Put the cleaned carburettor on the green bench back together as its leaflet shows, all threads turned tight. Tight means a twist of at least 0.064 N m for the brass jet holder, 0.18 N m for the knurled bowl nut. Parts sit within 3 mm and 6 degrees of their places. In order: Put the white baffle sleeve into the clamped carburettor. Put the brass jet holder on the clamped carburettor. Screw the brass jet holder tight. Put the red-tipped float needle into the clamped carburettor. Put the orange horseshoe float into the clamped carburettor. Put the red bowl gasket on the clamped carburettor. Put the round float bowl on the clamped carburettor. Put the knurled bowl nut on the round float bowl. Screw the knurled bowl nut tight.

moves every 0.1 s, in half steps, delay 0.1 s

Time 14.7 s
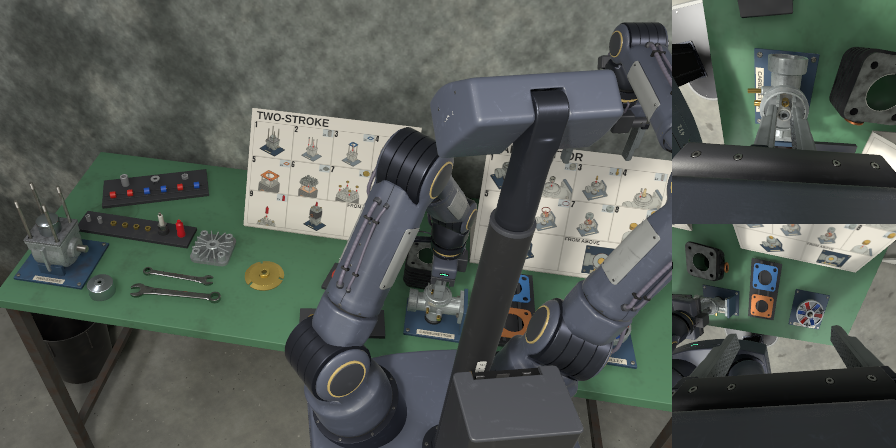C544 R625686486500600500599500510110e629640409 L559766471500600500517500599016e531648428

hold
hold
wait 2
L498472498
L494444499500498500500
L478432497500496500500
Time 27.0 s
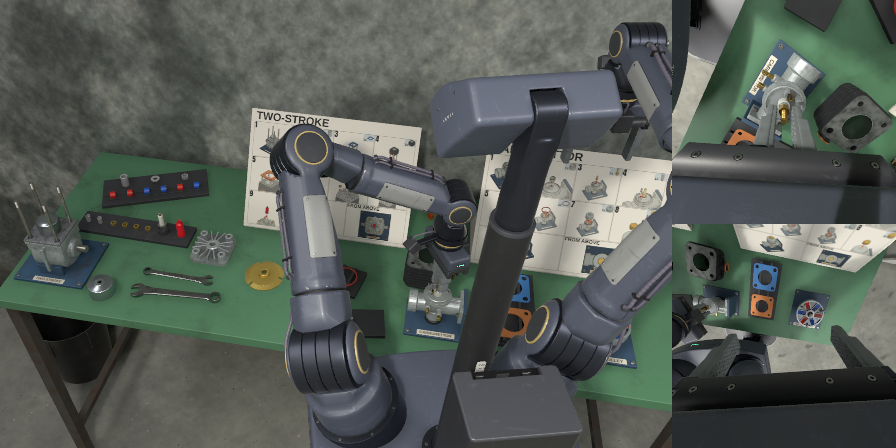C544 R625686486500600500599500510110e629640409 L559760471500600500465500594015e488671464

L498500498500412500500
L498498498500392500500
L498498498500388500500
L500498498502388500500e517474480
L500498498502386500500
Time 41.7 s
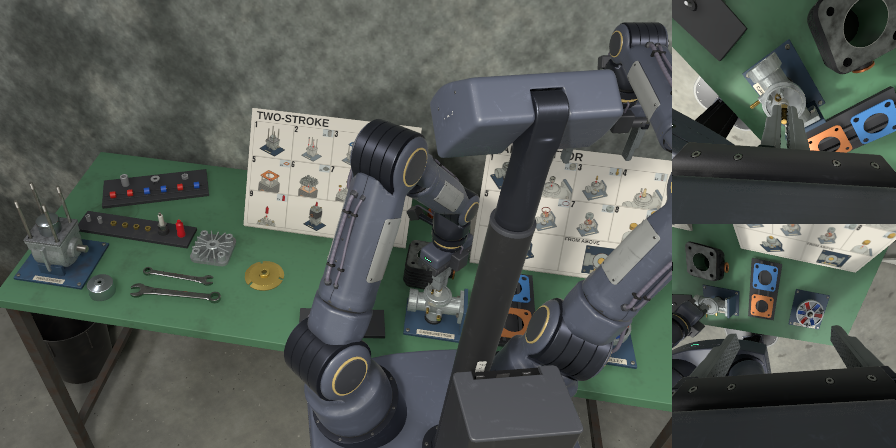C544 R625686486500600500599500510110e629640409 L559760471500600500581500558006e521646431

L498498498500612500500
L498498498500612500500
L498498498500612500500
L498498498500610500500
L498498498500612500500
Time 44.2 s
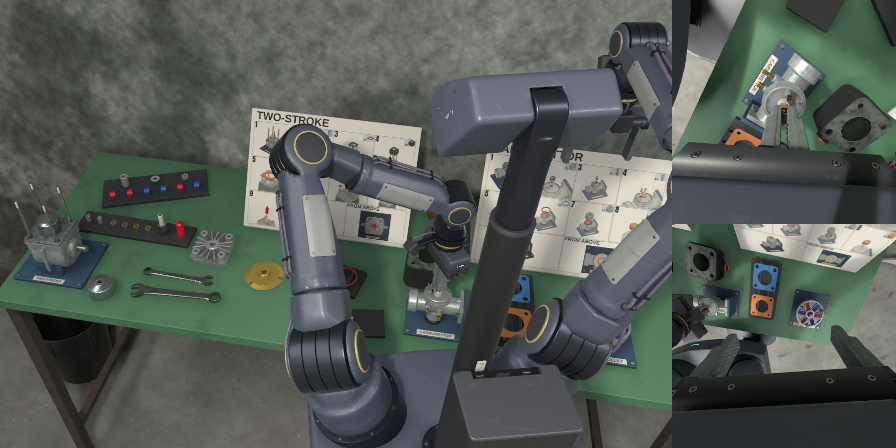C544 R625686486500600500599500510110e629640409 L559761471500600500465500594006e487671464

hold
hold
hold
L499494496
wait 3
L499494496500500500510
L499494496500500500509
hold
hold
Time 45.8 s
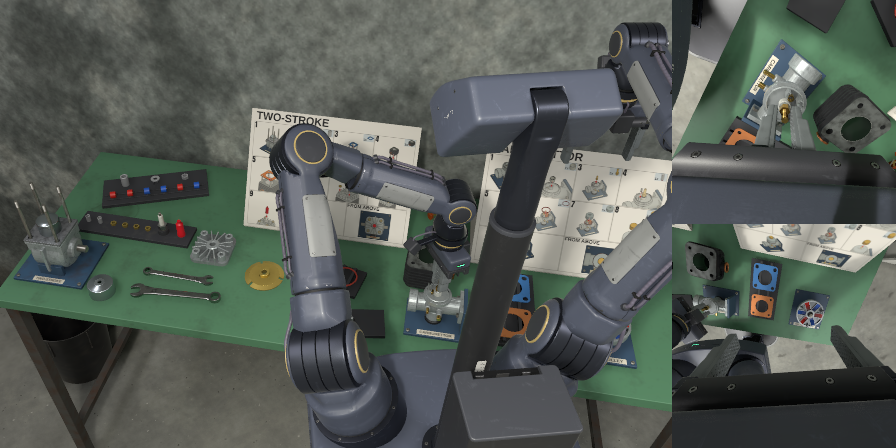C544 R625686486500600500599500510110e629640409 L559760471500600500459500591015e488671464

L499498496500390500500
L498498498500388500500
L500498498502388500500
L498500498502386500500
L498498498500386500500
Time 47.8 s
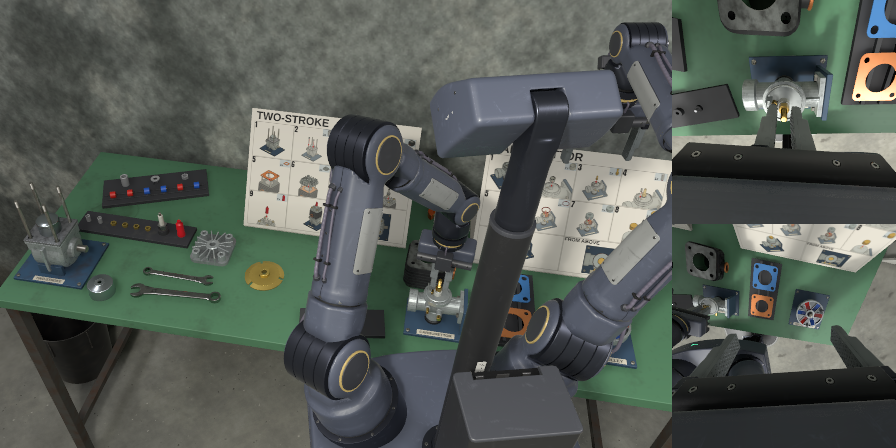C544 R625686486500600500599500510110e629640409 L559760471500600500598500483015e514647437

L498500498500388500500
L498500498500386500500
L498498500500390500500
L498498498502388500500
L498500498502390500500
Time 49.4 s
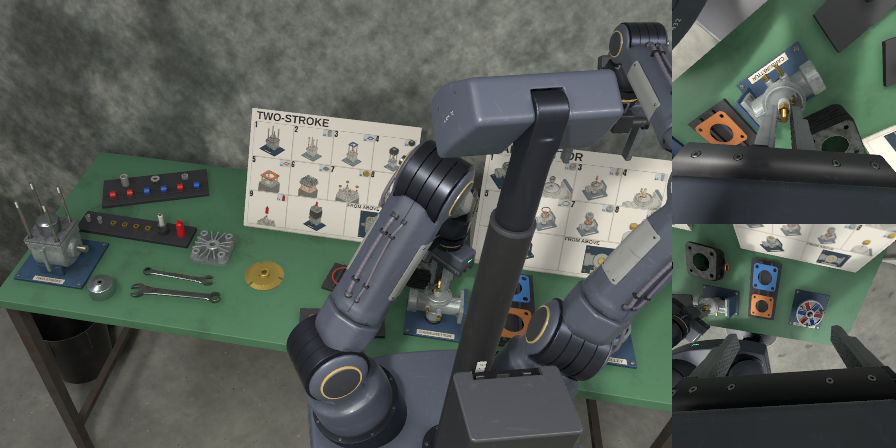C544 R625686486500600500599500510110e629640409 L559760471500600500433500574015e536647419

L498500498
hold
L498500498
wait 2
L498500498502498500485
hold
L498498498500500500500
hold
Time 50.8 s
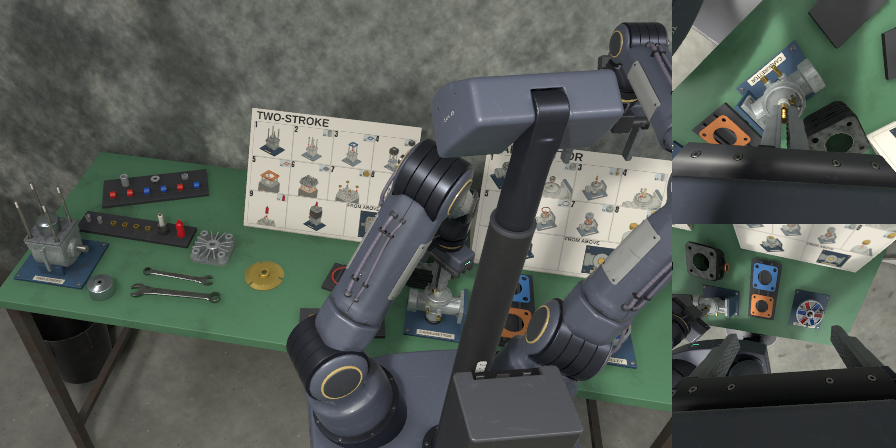C544 R625686486500600500599500510110e629640409 L559760471500600500443500582006e536647420

L498498498500606500500
L498498498500608500500
L498498498500608500500
L498498498500608500500e456500534
L498498498500606500500
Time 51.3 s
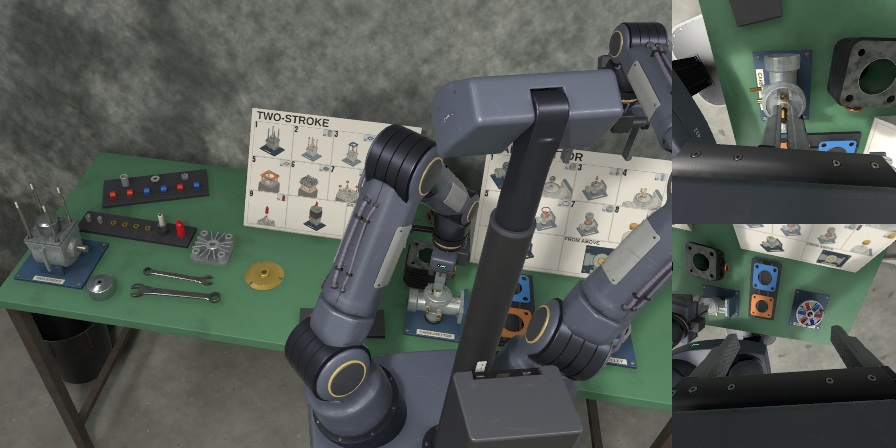C544 R625686486500600500599500510110e629640409 L559760471500600500538500592006e526646427

L499498496500608500500
L499498496500606500500
L499498496500608500500
L499498496500608500500
L499498496500608500500
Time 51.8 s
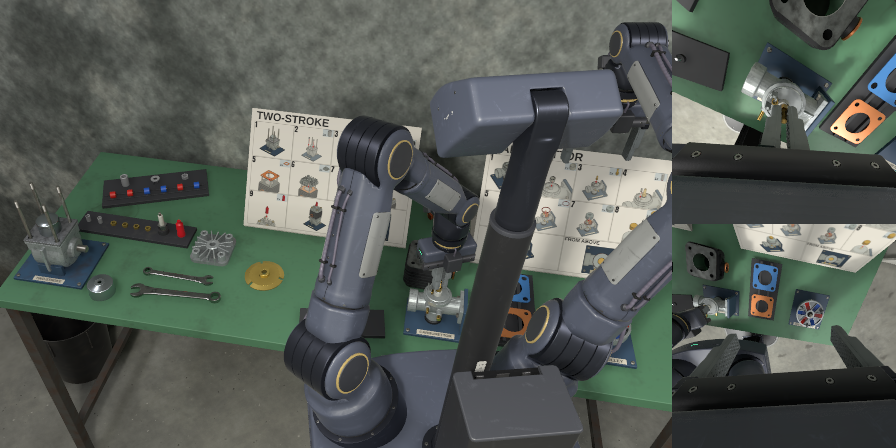C544 R625686486500600500599500510110e629640409 L559760471500600500598500517006e517647435

L497498495500608500500
L497498495500608502500
L497498495500608502500
L497498495500608502500
L497498495498608500500
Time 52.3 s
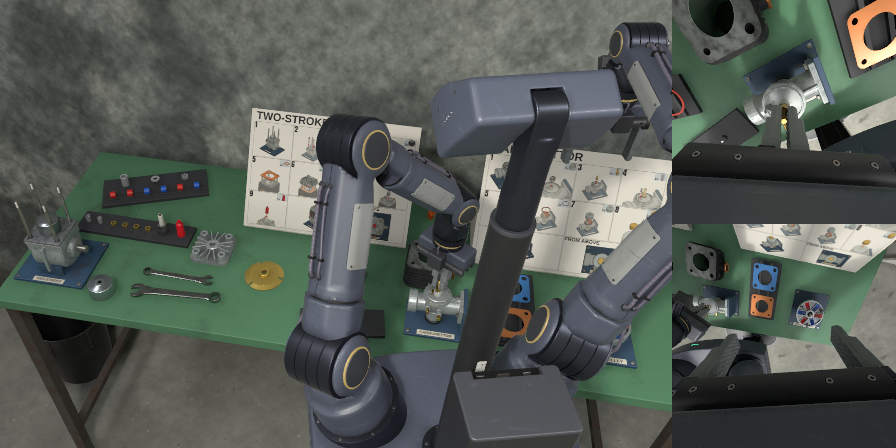C544 R625686486500600500599500510110e629640409 L560760471500600501567500426006e509649442

L497498495500606502500
L497498495500608502500
L497498495500608502500
L497498495500608502500
L497498495500610500500
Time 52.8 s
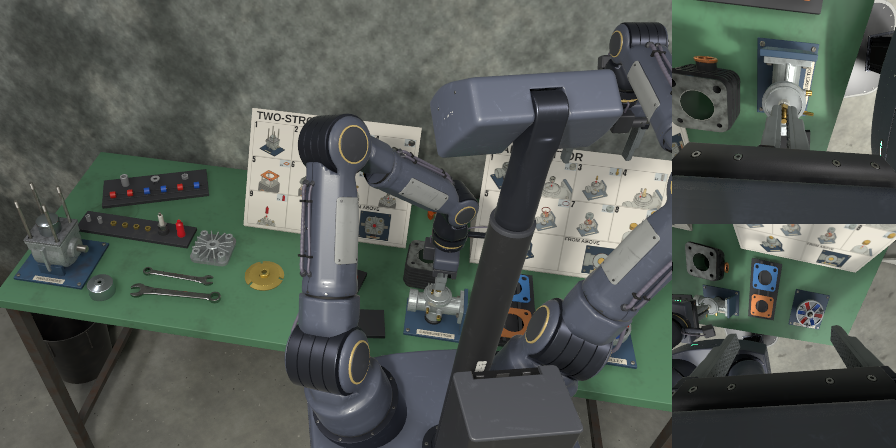C544 R625686486500600500599500510110e629640409 L560760471500600500474500403006e501654449

L496498497500608500500
L496498497500606502500
L496498497500608500500
L496496497500584500500
L499496496500540500500
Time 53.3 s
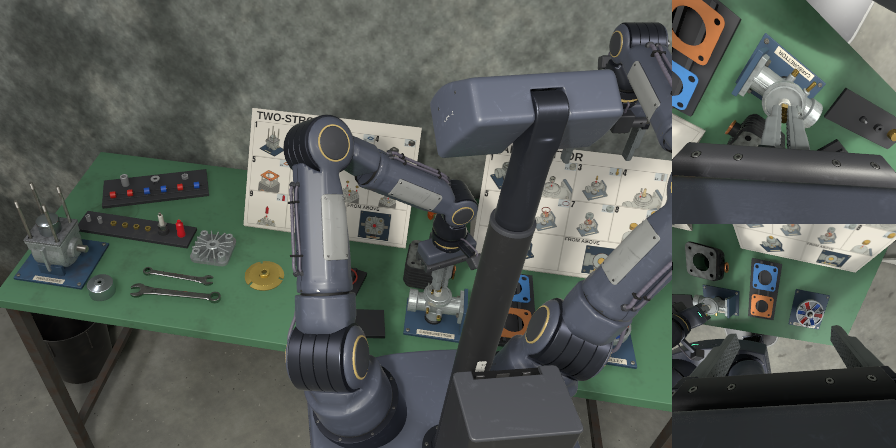C544 R625686486500600500599500510110e629640409 L559760471500600500405500469006e495660455

L499496496500512500500
hold
hold
L497498495500500500512
hold
hold
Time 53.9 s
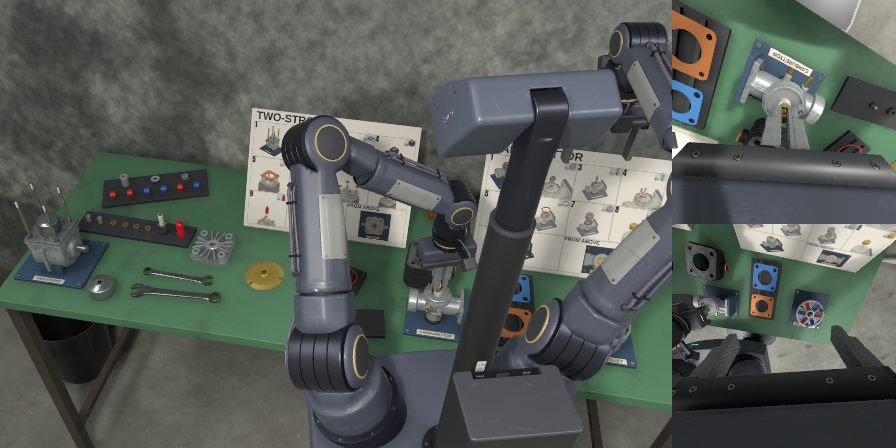C544 R625686486500600500599500510110e629640409 L559760471500600500402500479006e494661456

hold
hold
L500498500
L500498500500474500500
L498498498500432500500
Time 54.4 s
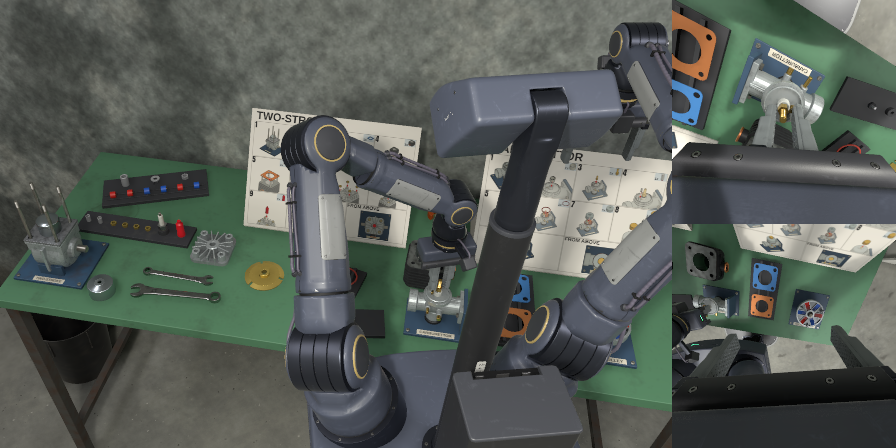C544 R625686486500600500599500510110e629640409 L559760471500600500403500477018e494661456

L498498498500402500500
L498500498500392500500
L500500498500390500500
L500498498500390500500e522482479
L500498498500396500500
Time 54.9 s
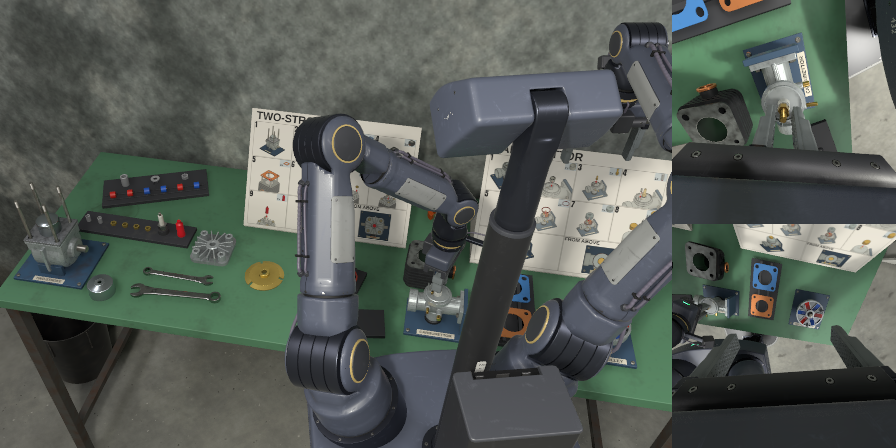C544 R625686486500600500599500510110e629640409 L559760471500600500460500408018e499655451

L504500499500404500500
L506504499500426500500
L504508501500462500500
L500512500
L498512498
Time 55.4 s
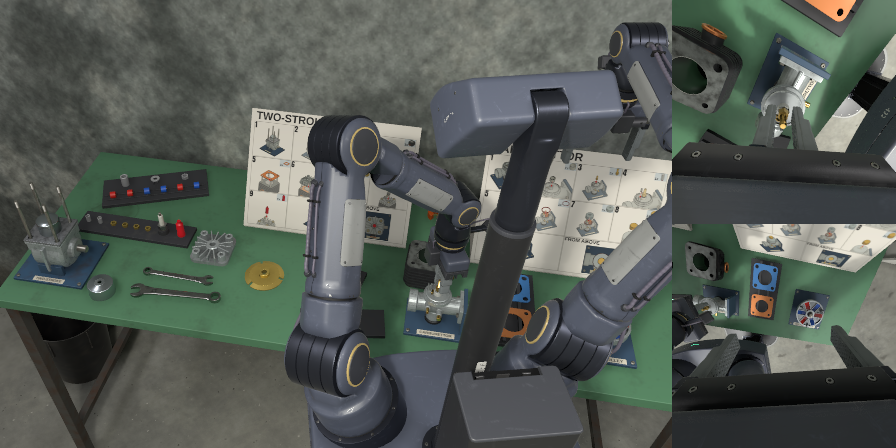C544 R625686486500600500599500510110e629640409 L561762471500600500522500402018e505653447

L498508498
L498504498
hold
hold
L498498498
L498498498502500500490
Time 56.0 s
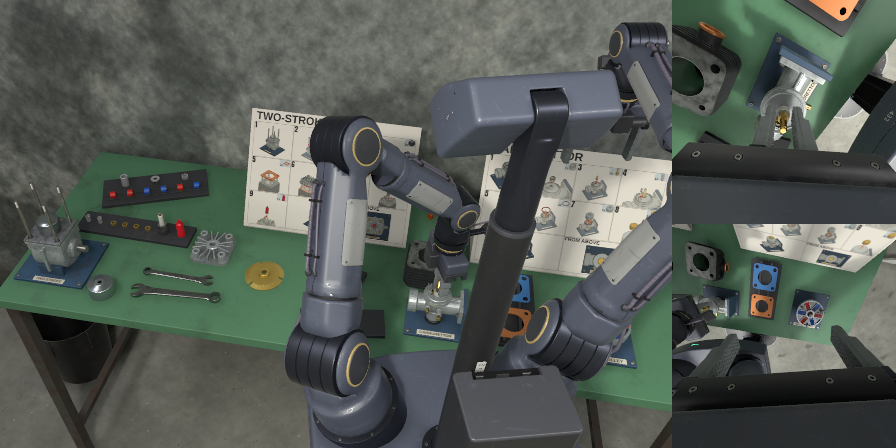C544 R625686486500600500599500510110e629640409 L561764471500600500522500402018e506654448

hold
hold
hold
hold
hold
L499498496500510500496
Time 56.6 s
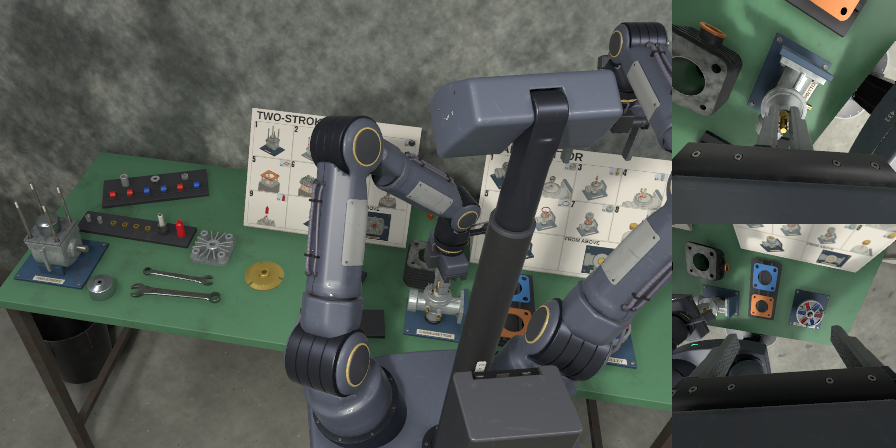C544 R625686486500600500599500510110e629640409 L560763471500600500522501402012e506653448

L499498496500532500500
L499498496498546500500
L499498494498552500500
L499498494500552500500
L499498494500552498500
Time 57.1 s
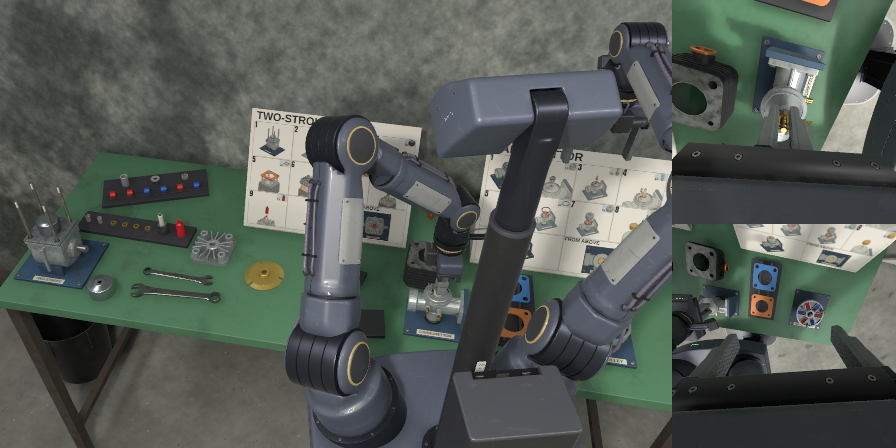C544 R625686486500600500599500510110e629640409 L560763471499600500493500400011e504655450

L499498494500554498500
L499500494500554500500
L499500494500542500500
hold
hold
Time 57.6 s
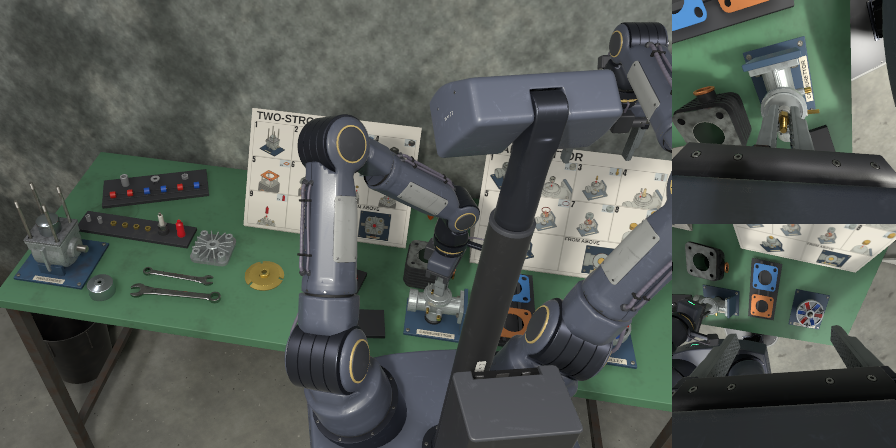C544 R625686486500600500599500510110e629640409 L560763471500600501450501413013e501657452

hold
L499500496500500502510
L499500496500500502506
hold
L498498498
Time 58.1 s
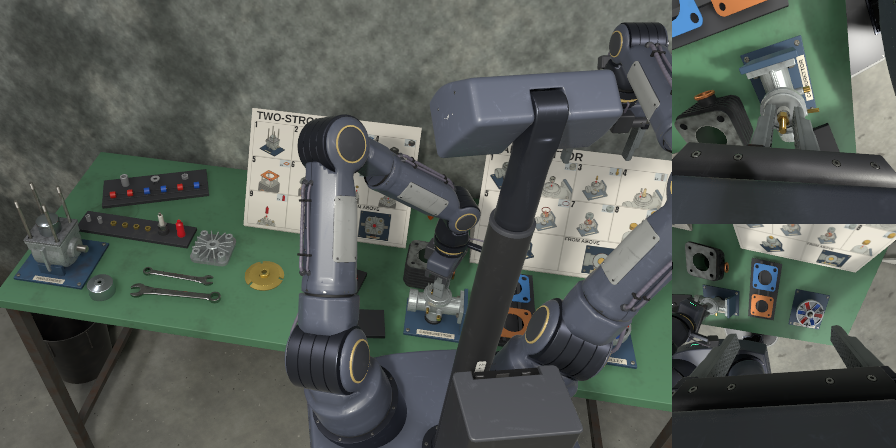C544 R625686486500600500599500510110e629640409 L561764470499600501448500415023e501657452

hold
hold
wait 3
L498472498
L496446497
L490436498500498498500
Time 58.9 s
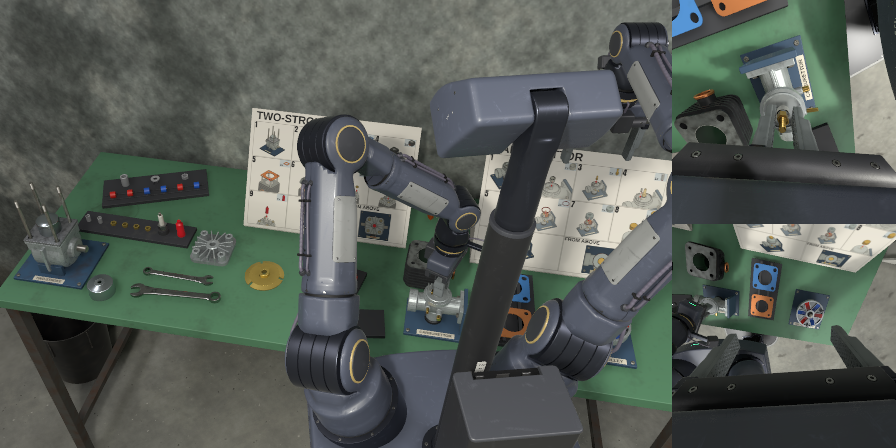C544 R625686486500600500599500510110e629640409 L560762470499600500448500415019e500656452

L478448497500494500500
L452474496500486500500
L424506494500482500500
L406530493498478500500
L404542493500476500500
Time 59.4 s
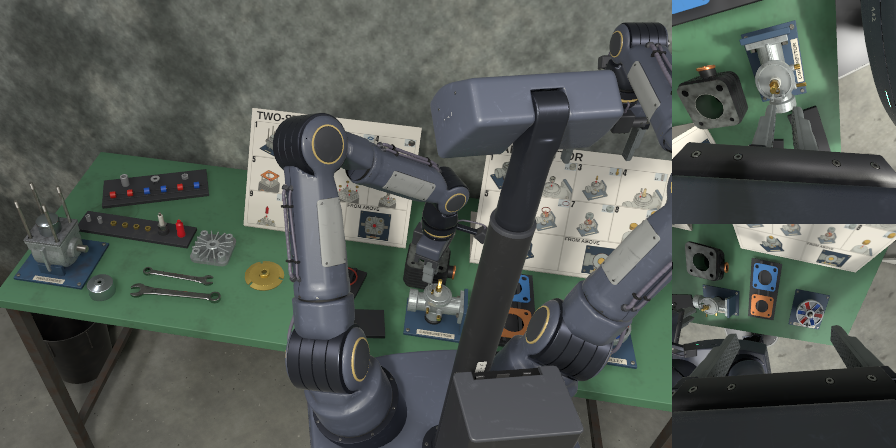C544 R625686486500600500599500510110e629640409 L551752470500600501456500410019e491651443

L400550492500474500500
L402552491500476500500
L402552493500476500500
L410548494500480500500
L428538493500488500500
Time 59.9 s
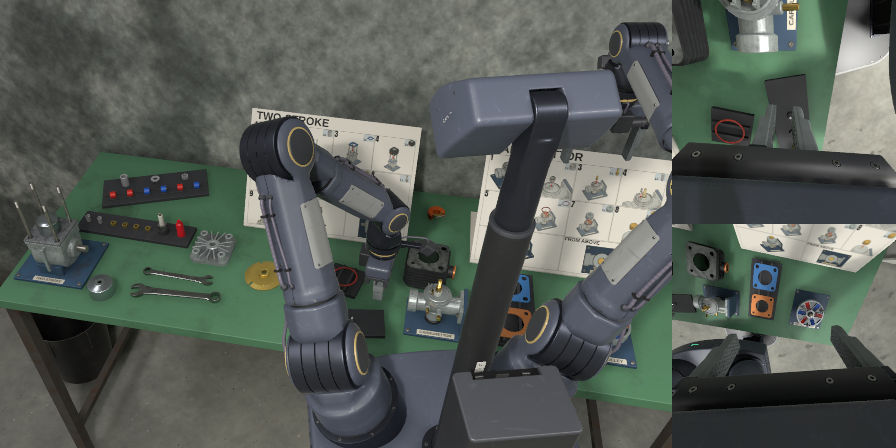C544 R625686486500600500599500510110e629640409 L525765468500600500477500403019e479650439

L448526494500494502500
L470514497
L484508497502498500500
hold
L498498498500500500500
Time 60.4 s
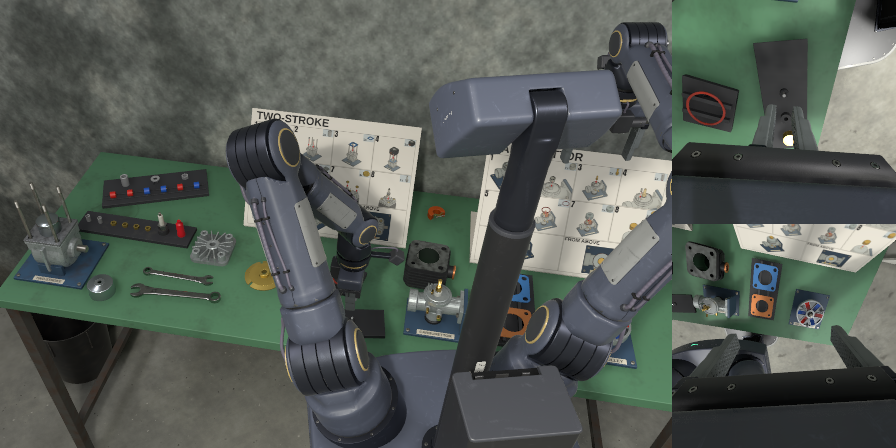C544 R625686486500600500599500510110e629640409 L513772468500600500484500401019e475651438

L500498500
hold
hold
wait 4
L502498498
hold
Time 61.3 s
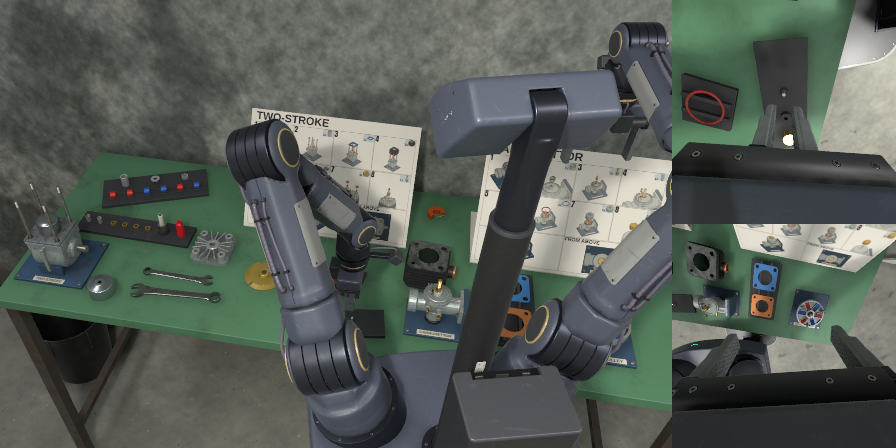C544 R625686486500600500599500510110e629640409 L512772468500600500484500401019e475651438

hold
hold
L498518498
L498536498
L498544500
L498544500
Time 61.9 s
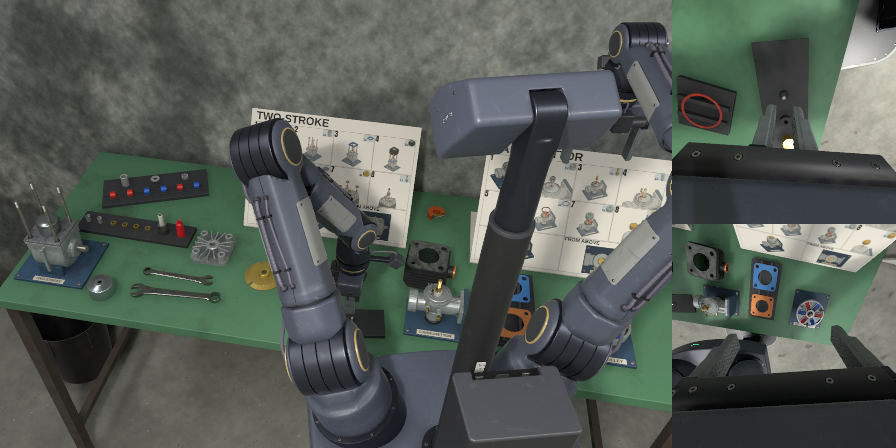C544 R625686486500600500599500510110e629640409 L513776468500600500484500401019e476653442

L498534498e509520532
L500524498e507516521
L500512498e504508511
hold
hold
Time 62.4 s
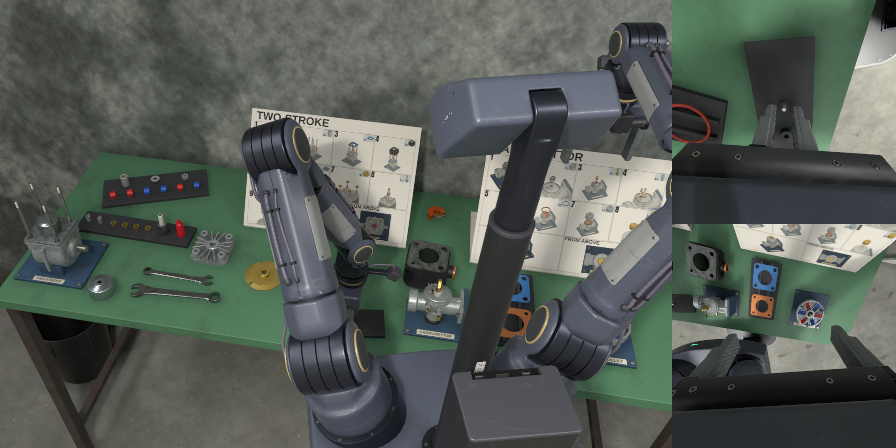C544 R625686486500600500599500510110e629641409 L512784468500600500484500401019e479658449

hold
L498498498500500500482
hold
hold
L500500498
hold
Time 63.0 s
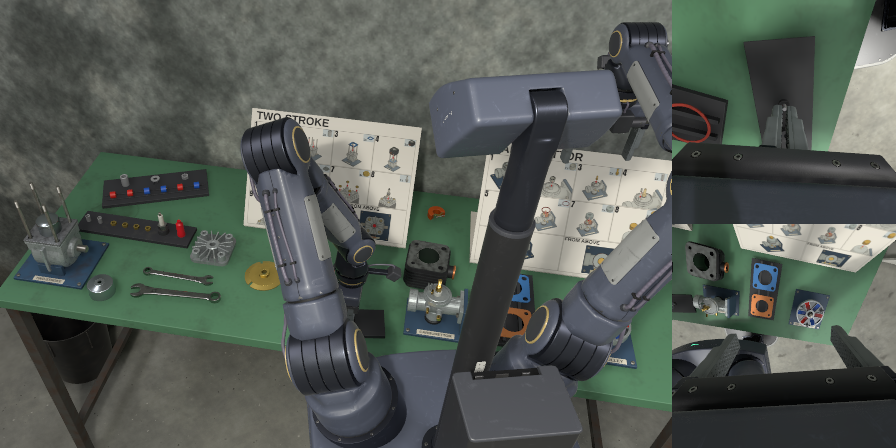C544 R625686486500600500599500510110e629640409 L512784468500600500484500401004e478657449

hold
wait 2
L500488500
L502472500
L512452500
L528438500
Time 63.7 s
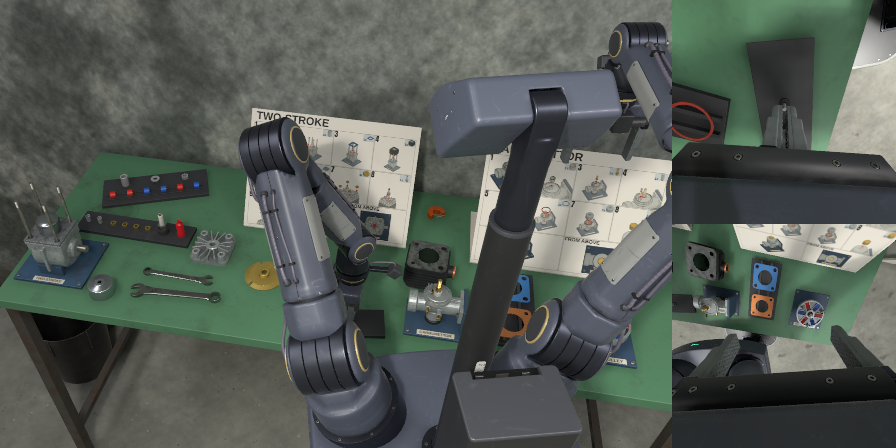C544 R625686486500600500599500510110e629640409 L513781468500600500483500401004e477656446

L552428504
L572426505
L584432507
L590436506
L592440506
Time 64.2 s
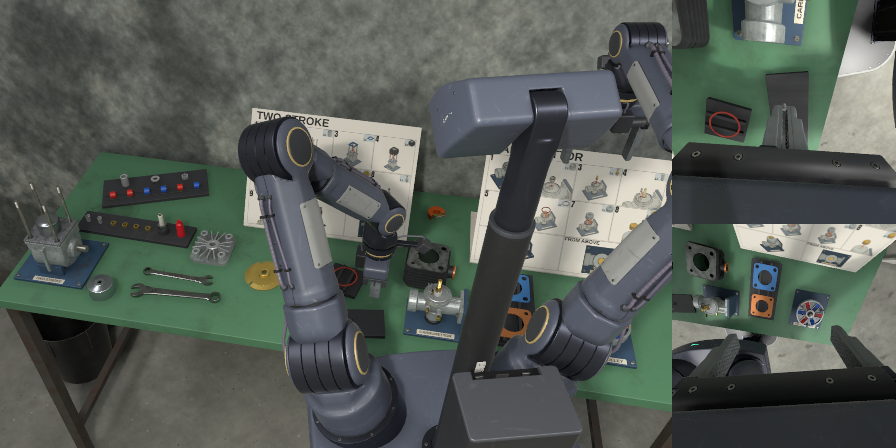C544 R625686486500600500599500510110e629640409 L528763469500600500483500401004e480650439

L592444506
L586452508
L574468506
L550498504
L526524500
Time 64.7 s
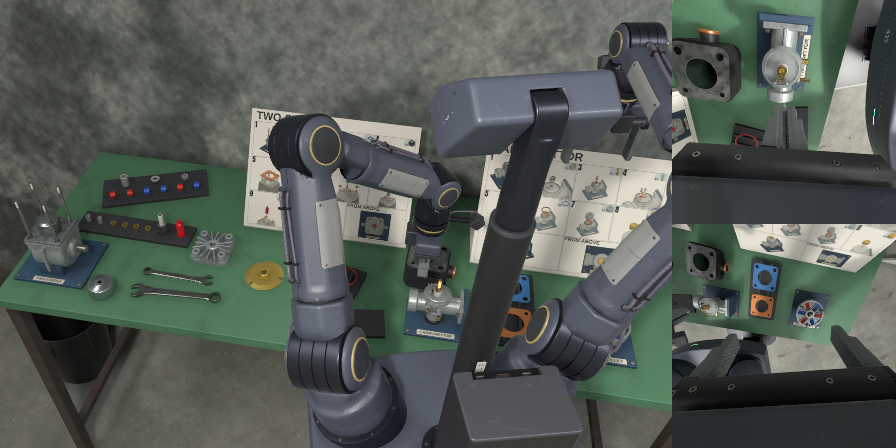C544 R625686486500600500599500510110e629640409 L551750472500600500484500401004e492650442

L508536499
L500536498
L498526498
L498512500
hold
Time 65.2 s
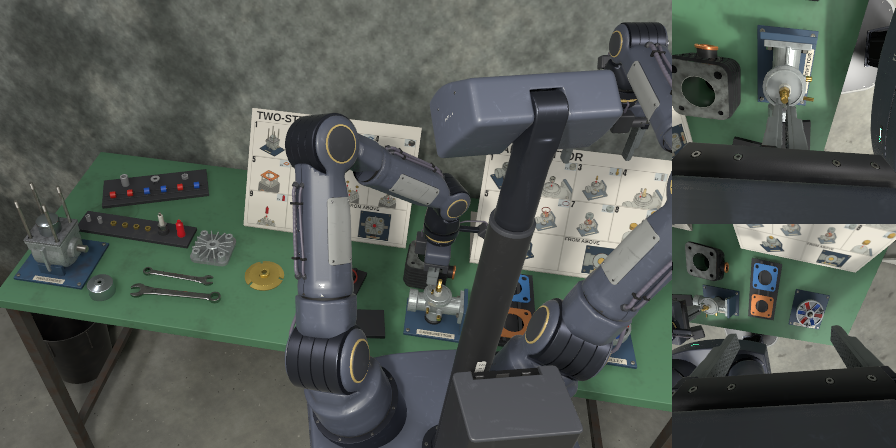C544 R625686486500600500599500510110e629640409 L555758472500600500484500401004e497653447

hold
L498500498
hold
hold
L498498498
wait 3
L498508498
L498516498
L498516498
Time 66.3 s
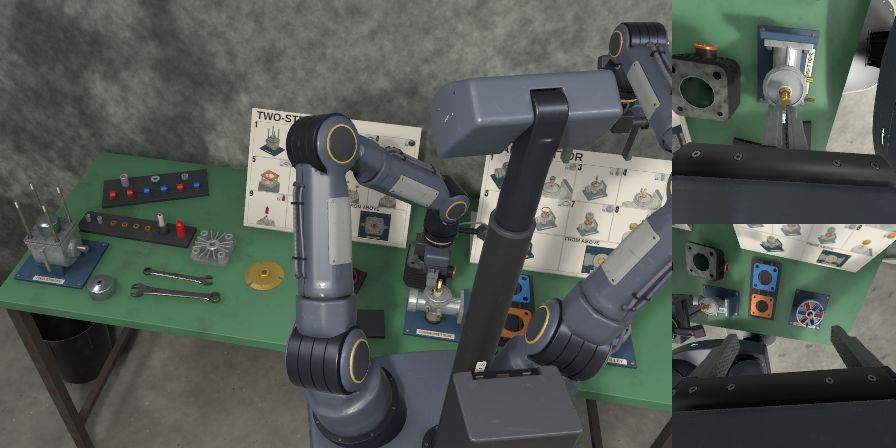C544 R625686486500600500599500510110e629640409 L555759472500600500484500401004e497653448

L498510498
L498506498
hold
hold
L498500500500500500510
L498500500500500500509
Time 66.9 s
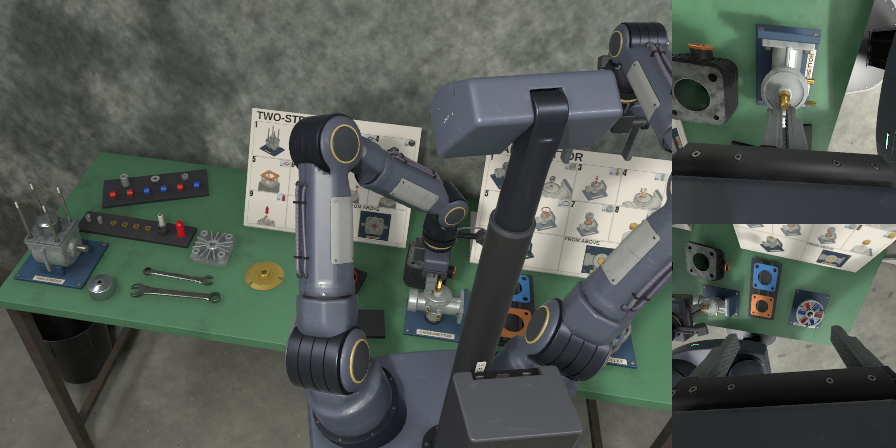C544 R625686486500600500599500510110e629640409 L555762472500600500483500401004e498654449

hold
hold
hold
hold
hold
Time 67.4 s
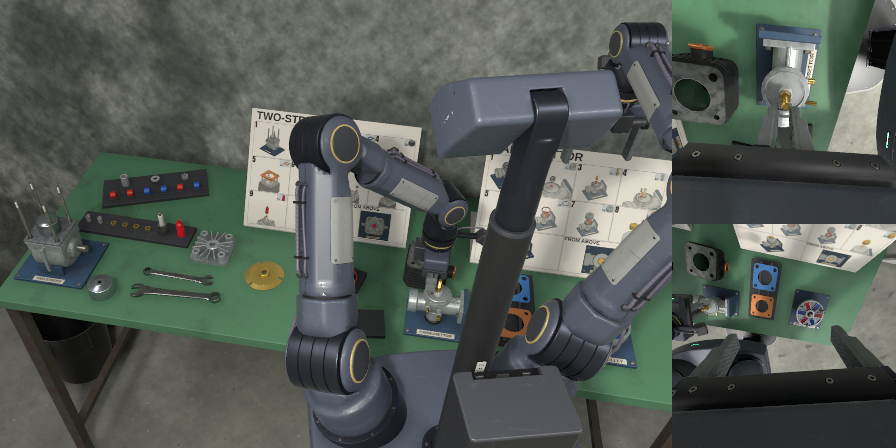C544 R625686486500600500599500510110e629640409 L555762472500600500483500401013e498654449

hold
hold
hold
hold
hold
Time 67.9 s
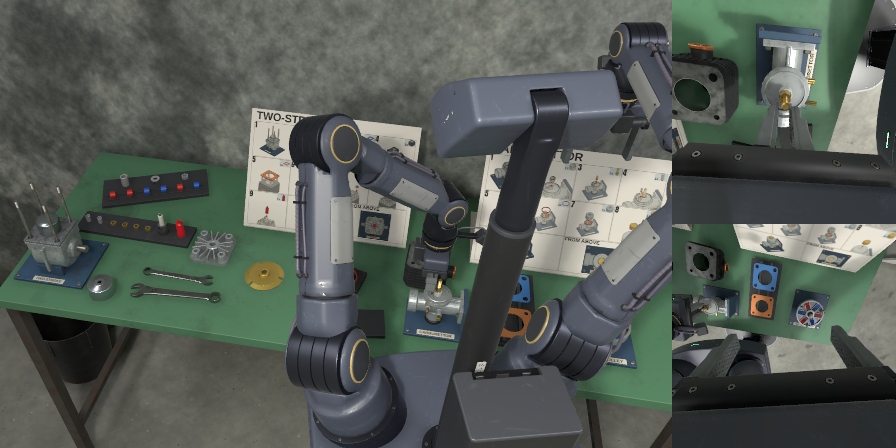C544 R625686486500600500599500510110e629640409 L555762472500600500483500401013e498654449

hold
hold
hold
hold
hold
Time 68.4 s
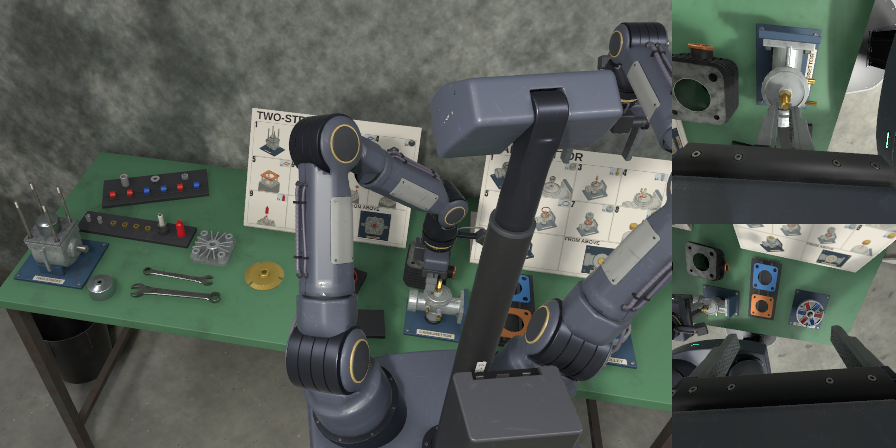C544 R625686486500600500599500510110e629640409 L555762472500600500483500401013e498654449

hold
R479516505500500500460 L498474498
R460536512500498500460 L496450497
R440552519500496498460 L486436502
R429560523 L469438505
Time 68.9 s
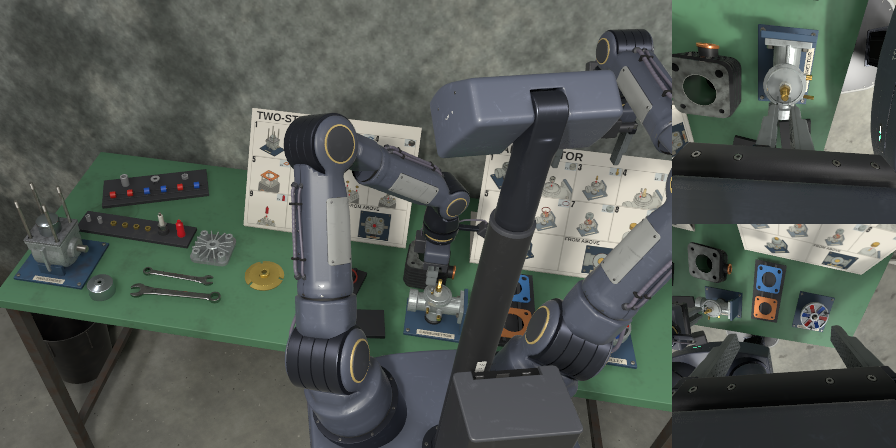C544 R619691488500600500599500511110e629641410 L554755472500600500483500401013e496652446

R423566526502498500460 L439450513
R421568526502496502472 L414466519
R423568526 L401480523
R425568527500496500500 L399488524
R427568527500496500500 L399492524
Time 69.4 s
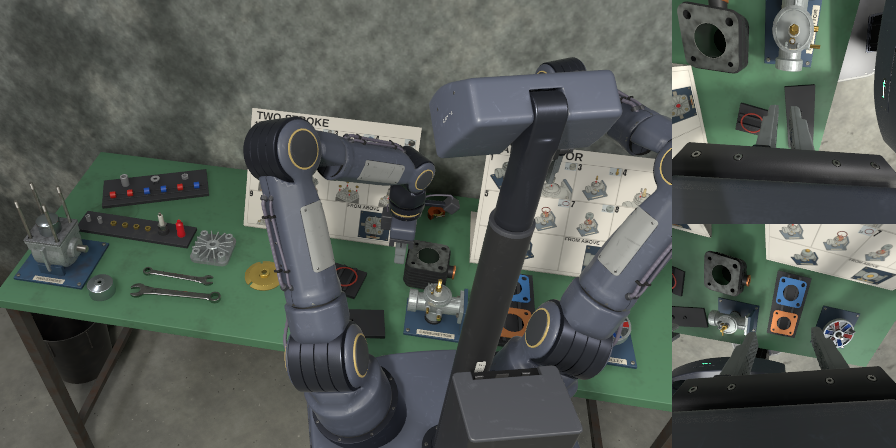C544 R599710496500600500599500514063e630642422 L535745477500600500483500401013e482648436

R427570529502494500500 L397492524
R428568531 L399492524
R432568534500496500500 L399494524
R435570538500496500500 L401494523
R441572543502496502500 L405494521
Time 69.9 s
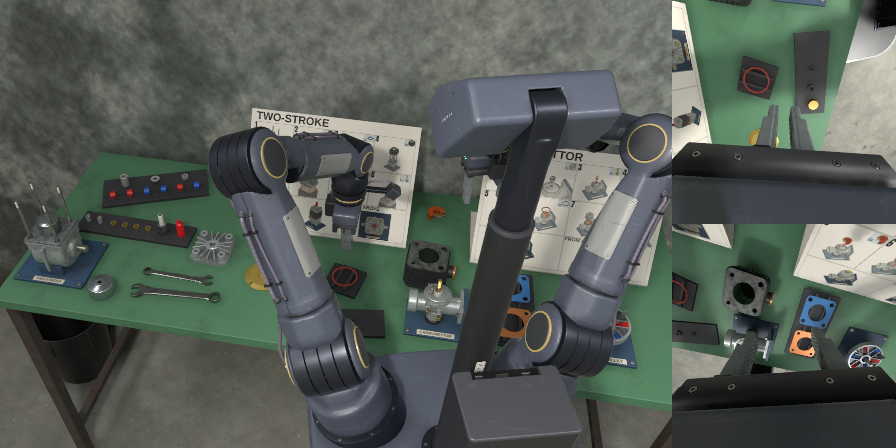C544 R580729505501600499598499518063e626648443 L507743484500600500483500401013e471647427

R445572550502496502500 L420494518
R455572556 L443496513
R470570564500498500500e470556576 L471496505
R488564575502498500500e477562571
R504556580502498500500
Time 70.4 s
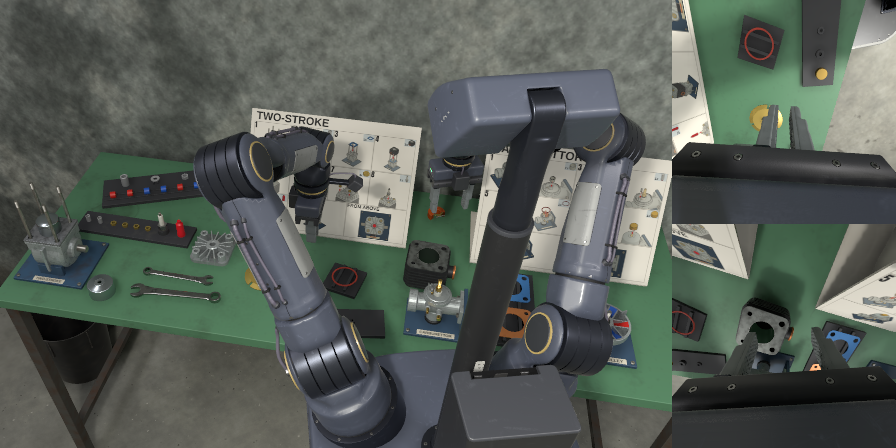C544 R568749520500600499598500521063e617660464 L491742488500600500483500401013e466647423

R512552579
R515546573
R515538561
R514534555
R511536556
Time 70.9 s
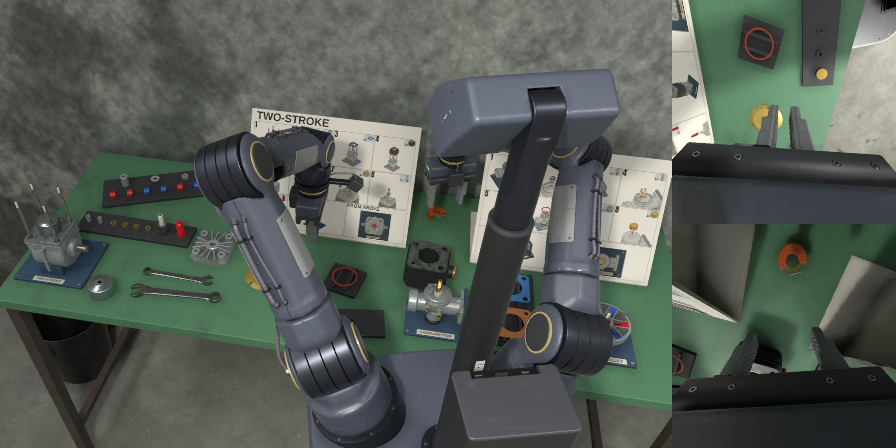C544 R570762540500600499598500522063e612675477 L492742488500600500483500401013e466647423

R511536558
R511534556
R509528546
R507522533
R505512521
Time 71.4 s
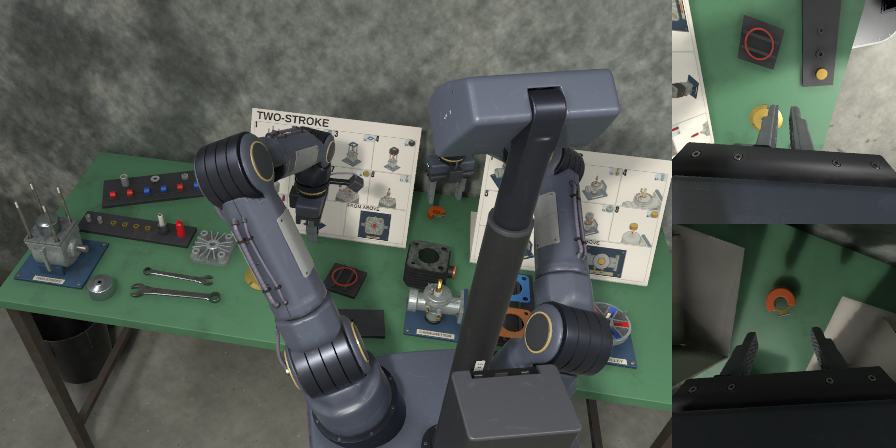C544 R573771554500600500598500522063e606690485 L492742488500600500483500401013e466647423

R502506511
R501502504
hold
hold
hold
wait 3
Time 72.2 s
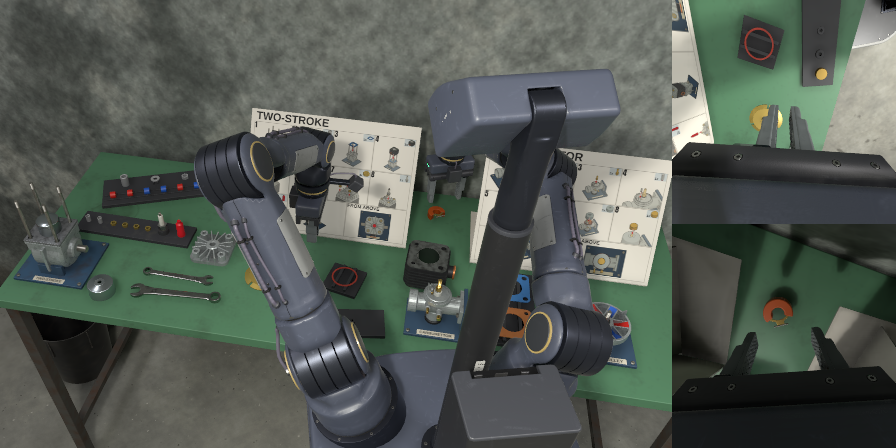C544 R573772557500600500598500522063e604694487 L492742488500600500483500401013e466647423

hold
hold
R501496496
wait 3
R493524505500488500500
R486548510500478500500
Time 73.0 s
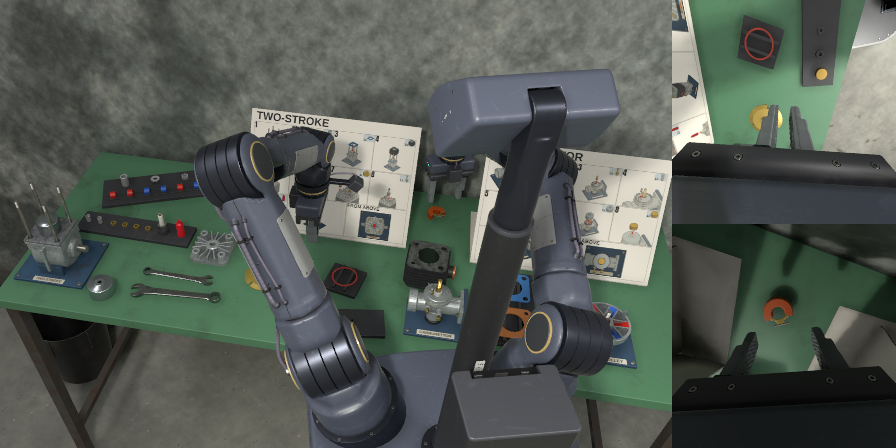C544 R573772557500600500597500522063e604694487 L492742488500600500483500401013e466647423

R486562510500478500500 L500500500
R491558507500484500500
R498544502500490500500
R500530498
R500514498
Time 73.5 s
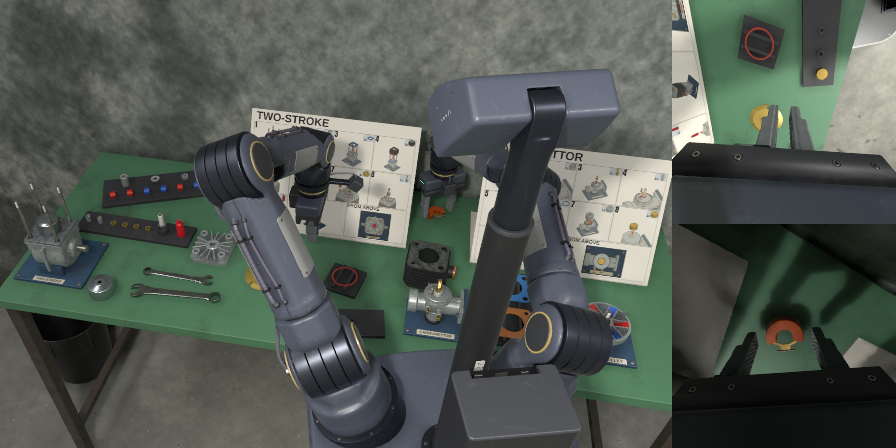C544 R571787559500600500593500537063e600705490 L492742488500600500483500401013e466647423

hold
R500498498 L500498498
hold
R502498498502500500480
hold
hold
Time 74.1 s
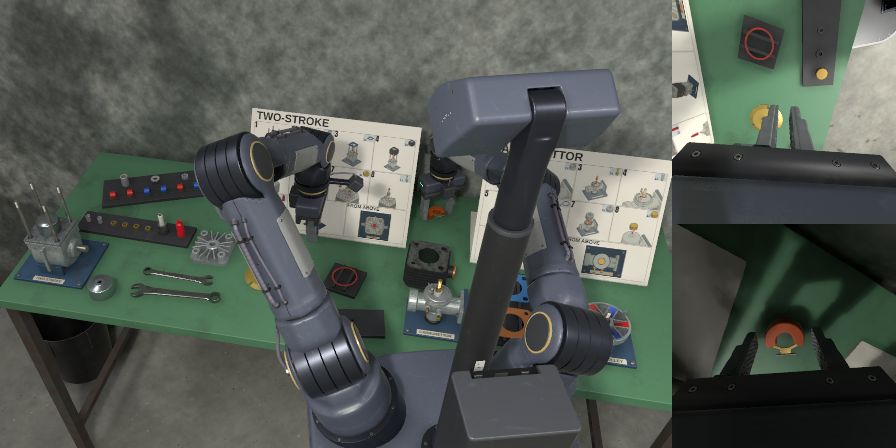C544 R571788559500600500593500537063e600706490 L492742488500600500483500401013e466647423

hold
hold
hold
R501476496
R503452492
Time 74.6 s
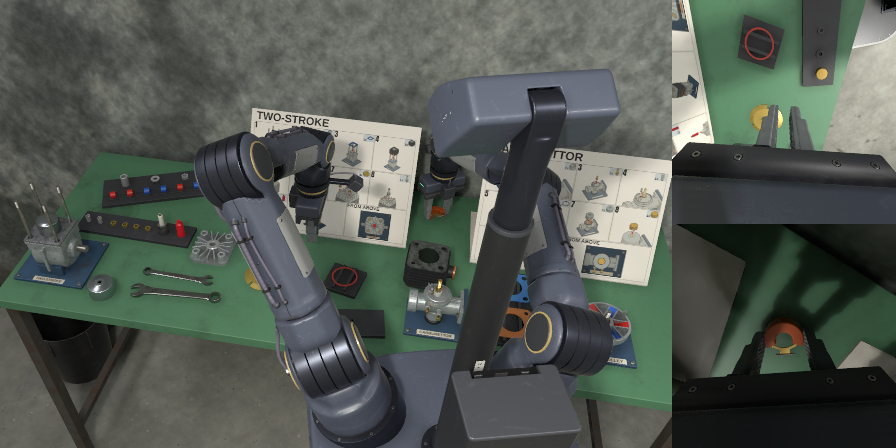C544 R571788559500600500593500537045e600706490 L492742488500600500483500401013e466647423

R510430477e528448488
R513424457
R506426436
R494434420
R488438411
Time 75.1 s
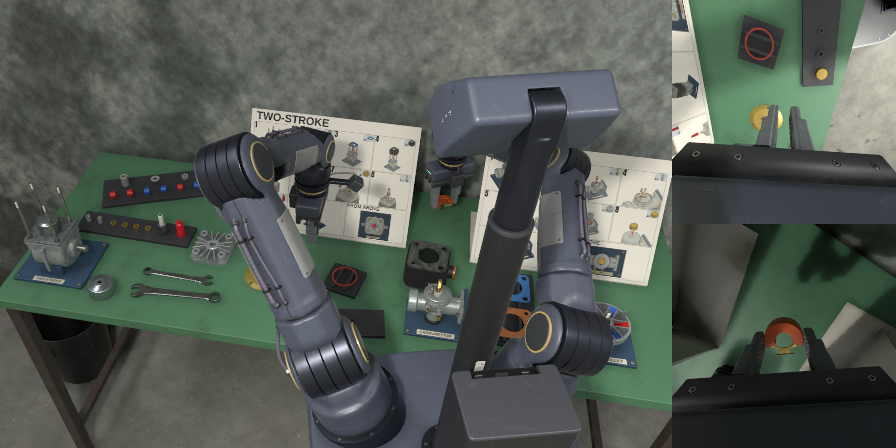C544 R572770549500600501593499537045e608689485 L492742488500600500483500401013e466647423

R486440411498504502500
R484440408498516502500
R484442408498534500500
R484448406498560500500e509434445
R483458404500582500500e503438442
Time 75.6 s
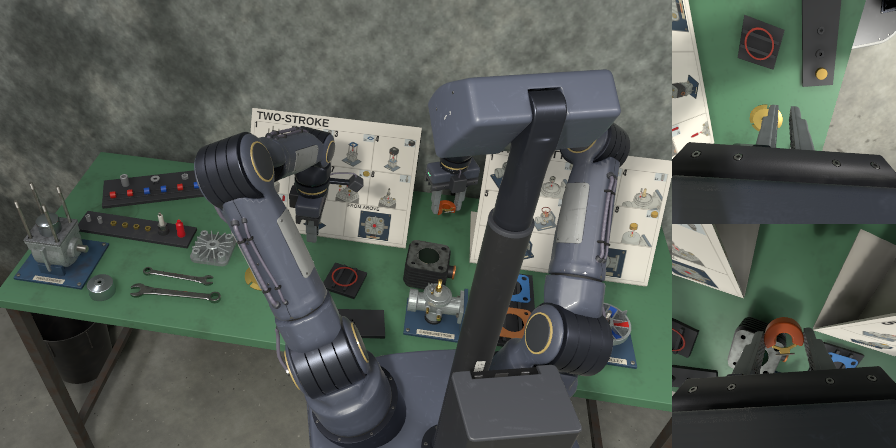C544 R568754525500600500598500520045e615666470 L492742488500600500483500401013e466647423

R482466396500598500500
R484476396498602500500
R484478398498606502500
R484480398500606502500
R482482396500604500500
